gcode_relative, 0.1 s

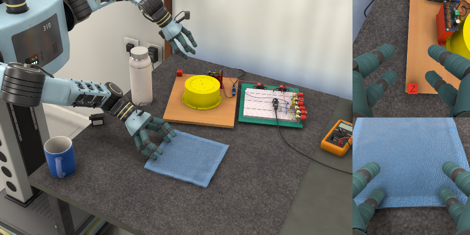R 576 -11 779, 83 4 -56, 5 -100 0, 70, tips 19 -43 131, 19 43 131, -19 44 131, -19 -43 131. L 447 406 876, 59 23 -78, 37 -93 0, 37, tips 19 26 131, 19 -27 131, -19 -27 131, -19 26 131. Camera 1095 -855 1627, -39 70 -60, 87 49 0

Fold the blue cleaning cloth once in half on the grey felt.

T1 G91 G1 X-0.7 Y0.3 Z12.0 A0.0 B0.0 C0.0 S62.1
T1 M100 (thumb) 0.0 7.0 0.4
T1 M100 (index) 0.0 -7.0 0.6
T1 M100 (middle) 0.0 -7.2 -0.1
T1 M100 (ring) 0.0 6.9 0.5
T2 G91 G1 X0.0 Y0.0 Z0.0 A0.0 B0.0 C0.0 S37.1
